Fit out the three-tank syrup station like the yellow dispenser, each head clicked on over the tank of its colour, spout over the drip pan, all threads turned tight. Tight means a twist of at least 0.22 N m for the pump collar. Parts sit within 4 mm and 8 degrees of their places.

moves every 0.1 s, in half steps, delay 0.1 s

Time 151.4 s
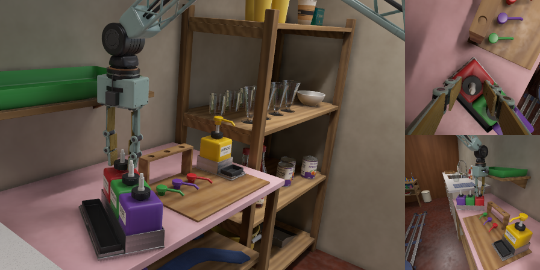C517 R449602518500600500593500464055e534455465

hold
R500500500500502500460
R500500500500500500460
R500500500500500500460
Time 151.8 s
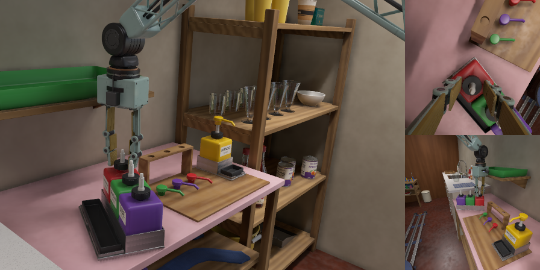C517 R449602518500600500593500464054e534455465

R500500500500500500460
R503500500500500500490
R503500500500500500490
R503500500500504500490
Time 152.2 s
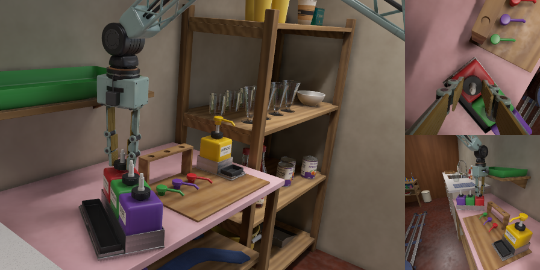C517 R449602518500600501593500464045e534455465

R501500498500532500500
R501500498500564500500
R503500500500582500500
R503500500500584500500
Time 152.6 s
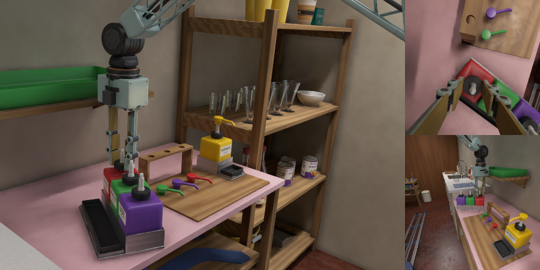C517 R449602518500600500578500438045e534455465

R503500500500584500500
R503500500500584500500
R503500500500586500500
R504500498500586500500
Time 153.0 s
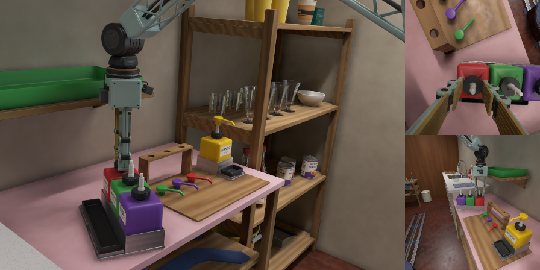C517 R449602519500600500519500402045e534456465

R504500498500586500500
R504500498500584500500
R504500498500584500500
R504500498500584500500
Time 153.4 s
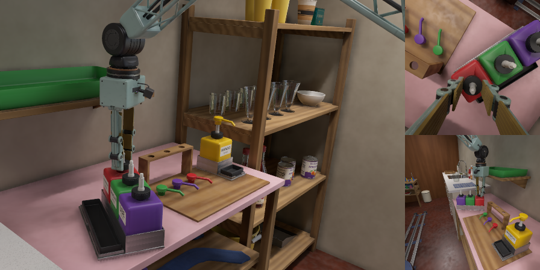C517 R449602519500600500458500409045e534455465

R502500497500586500500
R502500497498586499500
R502500497498584499500
R502500497500584500500
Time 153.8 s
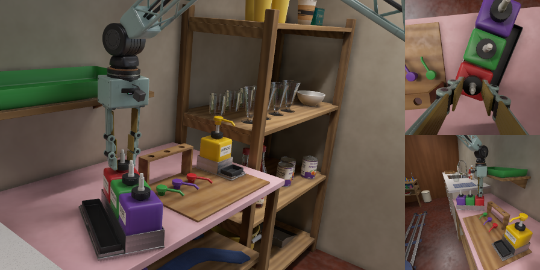C517 R449602519500600500413500452045e534455465

R502500497500584500500
R502500497498586499500
R502500497498584499500
R502500497498584499500
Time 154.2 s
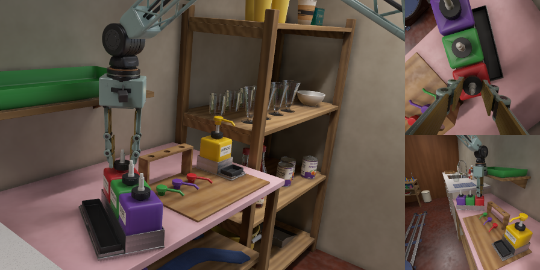C517 R449602519500600501400500504045e534455465

R502500497498584499500
R502500497500586500500
R501500498500586500500
R501500498497584500500
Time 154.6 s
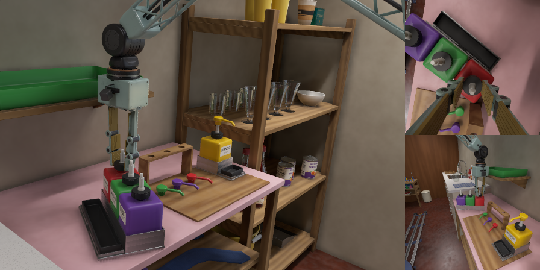C517 R449603519500600501427500568045e534455465

R501500498499584502500
R501500498500584500500
R501500498500584500500
R501500498500584500500
